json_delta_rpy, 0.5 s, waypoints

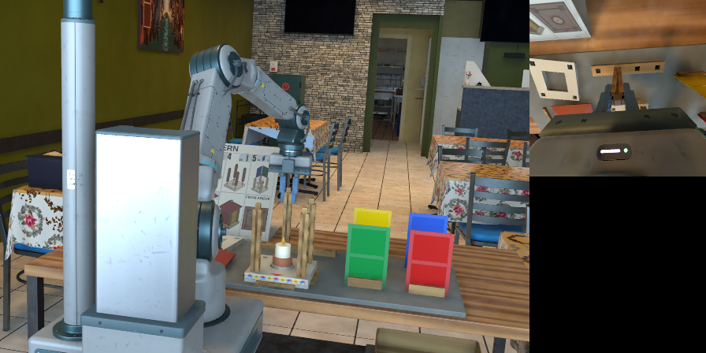R 611 -102 158, 0 0 -100, 0 -100 0, 20. Base. Camera -994 -339 504, 97 18 -17, 20 -98 5

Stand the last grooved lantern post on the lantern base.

{"arm": {"position": {"x": -4.0, "y": 0.9, "z": 25.5}, "rotation": {"roll": 0.0, "pitch": -0.1, "yaw": 0.0}, "grip": 0.12}, "base": {"forward": 0.3, "left": 0.0, "turn_left": 0.0}}
